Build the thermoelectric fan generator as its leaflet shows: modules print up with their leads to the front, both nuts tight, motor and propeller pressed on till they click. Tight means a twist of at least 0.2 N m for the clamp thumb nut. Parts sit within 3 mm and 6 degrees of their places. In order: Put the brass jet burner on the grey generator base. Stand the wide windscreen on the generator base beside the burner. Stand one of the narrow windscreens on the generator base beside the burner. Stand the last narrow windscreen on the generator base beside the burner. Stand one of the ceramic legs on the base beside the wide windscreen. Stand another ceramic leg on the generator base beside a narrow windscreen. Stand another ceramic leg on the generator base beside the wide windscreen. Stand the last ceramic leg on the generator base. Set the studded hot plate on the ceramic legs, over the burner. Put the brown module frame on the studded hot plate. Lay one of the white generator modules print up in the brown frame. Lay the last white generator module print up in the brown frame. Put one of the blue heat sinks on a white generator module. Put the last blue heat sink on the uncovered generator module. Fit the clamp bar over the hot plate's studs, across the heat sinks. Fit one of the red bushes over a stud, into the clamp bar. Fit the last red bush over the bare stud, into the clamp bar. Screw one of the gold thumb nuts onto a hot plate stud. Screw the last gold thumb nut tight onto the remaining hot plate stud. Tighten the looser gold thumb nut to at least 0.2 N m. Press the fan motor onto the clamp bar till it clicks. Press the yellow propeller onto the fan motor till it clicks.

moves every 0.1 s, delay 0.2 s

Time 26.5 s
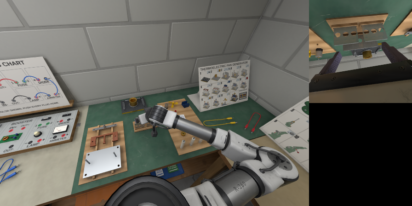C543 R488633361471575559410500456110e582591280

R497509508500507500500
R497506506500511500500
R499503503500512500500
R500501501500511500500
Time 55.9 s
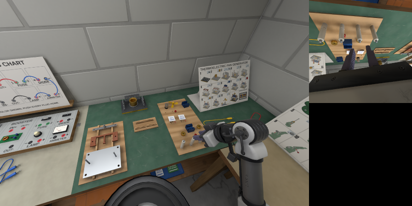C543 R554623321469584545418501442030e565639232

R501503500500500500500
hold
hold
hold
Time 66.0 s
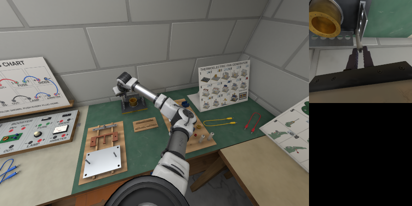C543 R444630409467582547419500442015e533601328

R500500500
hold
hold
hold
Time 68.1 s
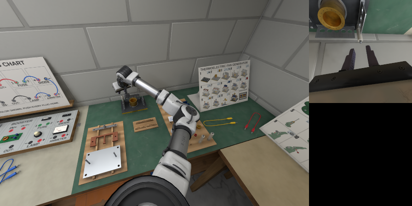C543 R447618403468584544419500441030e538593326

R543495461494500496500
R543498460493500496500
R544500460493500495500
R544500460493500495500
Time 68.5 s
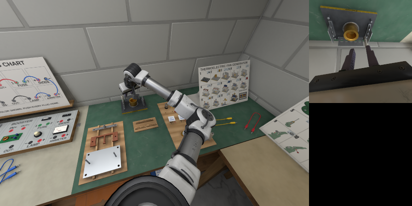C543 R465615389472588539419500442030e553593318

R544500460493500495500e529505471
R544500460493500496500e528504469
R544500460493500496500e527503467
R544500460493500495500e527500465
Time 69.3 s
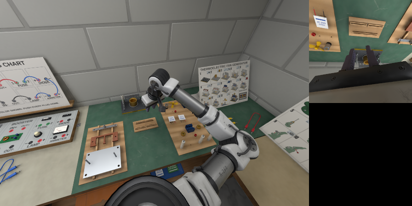C543 R503615354485596521419500441030e578591289

R544500460493500496500e521481447
R544501460493500496500e516477446
R543504460493500495500e513483446
R540506464494500495500e508485450
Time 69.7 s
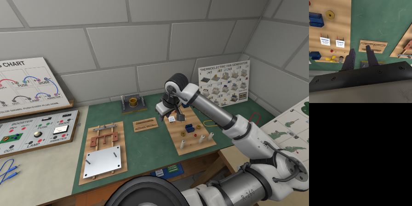C543 R518614338489598514420500440030e586582267

R535509468494500496500e504484455
R527512475494500496500e501484468
R519514482494500496500
R511514490495500497500
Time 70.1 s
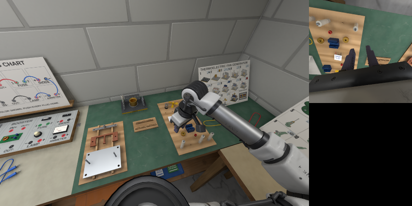C543 R534617324496600506419500441030e589576249

R507513495497500498500
R503510498
R501508499499500499500
hold
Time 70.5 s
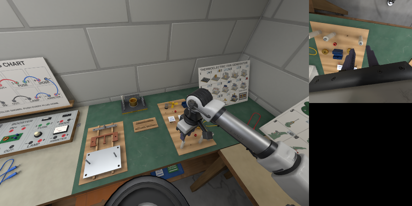C543 R539623320499600500419499441030e589577246

hold
hold
R499505500
R498511499501500500500
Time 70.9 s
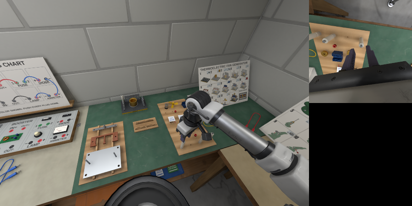C543 R539625320500600499419500441030e589577247

R498515499
R499515500
R499513500
R500511500
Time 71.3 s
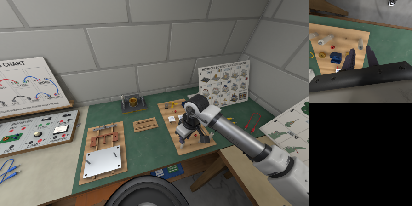C543 R538630320500600500419500441030e589580246

R500508500
R500506500
hold
hold
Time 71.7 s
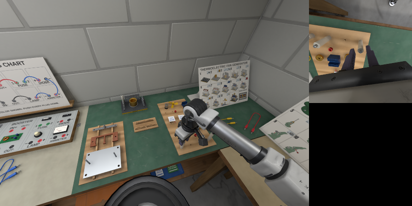C543 R538634320500600500419500441030e589581246

hold
R500500500500500500478
hold
hold
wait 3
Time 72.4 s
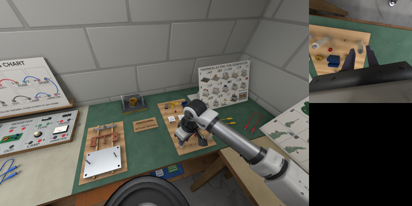C543 R538634320500600500419500441017e589582246

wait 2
R500496500
R500491500
R499485500
R498481501
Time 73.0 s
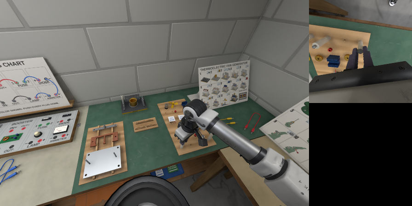C543 R538633320500600500419500441014e589581246

R494476505
R487473510
R476474518
R466478526
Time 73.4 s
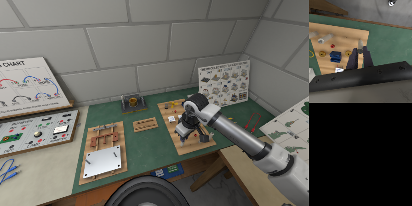C543 R536624321500600500419500441014e589575251

R459484531
R456489532
R455494533
R454497534
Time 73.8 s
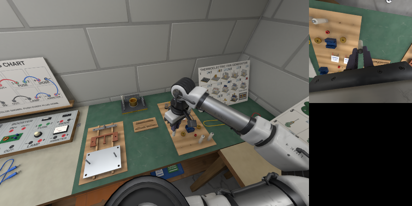C543 R522616332500600500419500441014e584568273

R454498534
R455499533e470497551
R455500533
R455500534
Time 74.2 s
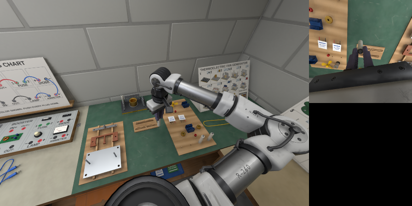C543 R503614346500600499419500441014e573564296

R455499534
R455500534
R454500533
R454500534
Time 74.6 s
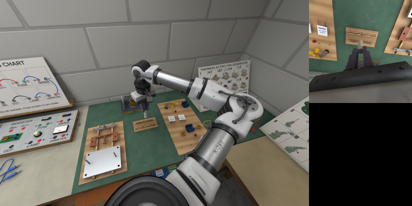C543 R485614360500600499419500441014e557563314

R455502534
R456504534
R460508530
R465511526
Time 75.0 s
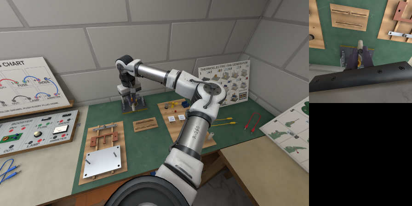C543 R464615376500600499419500441014e538563327

R475514520
R483515515
R490514509501500501500
R495513505
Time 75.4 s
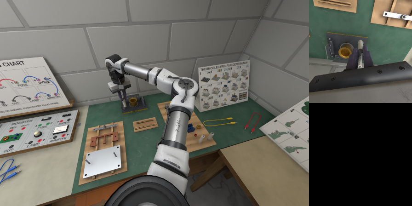C543 R453619384500600499419500441014e525566333

R498510502
R500508500
R500504500
hold
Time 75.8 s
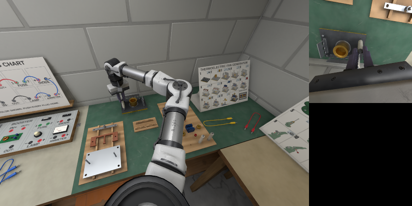C543 R451624386500600500419500441014e524568333

R500500500
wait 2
R500502500
R499505500
R499506500
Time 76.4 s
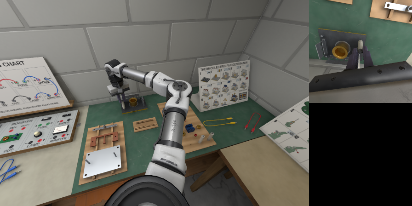C543 R451625386500600500419500441014e524568333

R499506500
R500506500
R500506500
R500506500
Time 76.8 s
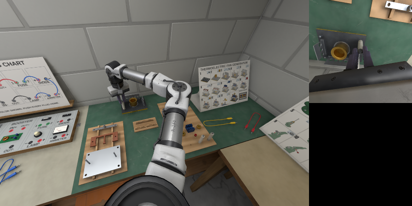C543 R450628386500600500419500441014e524570334

R500506500
R500506500
R500505500
R500506500
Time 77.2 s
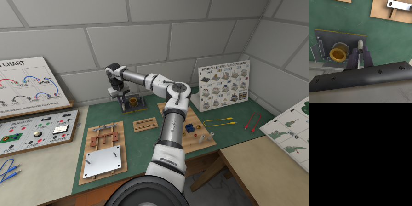C543 R450630386500600500419500441014e524571334

R500505500
R500503500
hold
hold
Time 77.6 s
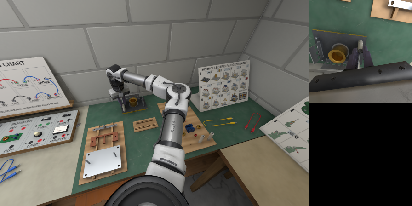C543 R450632386499600500419500441014e524572334

R500500500
hold
hold
hold
R500500500500500500516
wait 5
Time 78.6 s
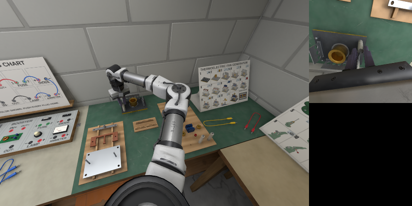C543 R450632386500600500419500441030e524572334

hold
hold
Re501508500
Re499521502
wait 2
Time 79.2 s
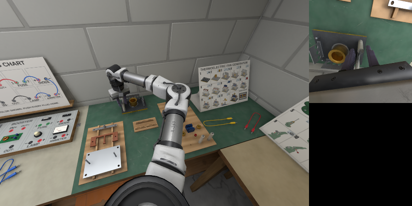C543 R450632386499600500419500441030e524575334

hold
hold
hold
R500495500
R500490500
